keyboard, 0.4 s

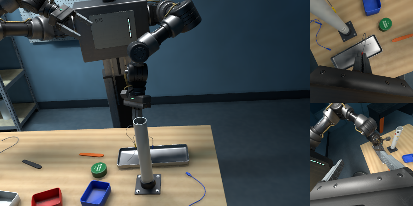R -309 294 1077, 81 57 -11, -21 11 -97, 110. L -123 636 884, -9 93 -37, -75 18 64, 3. Camera 808, -4 52 85, 100 8 0

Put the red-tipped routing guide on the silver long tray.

L> d59 f44 q1 l2 x3
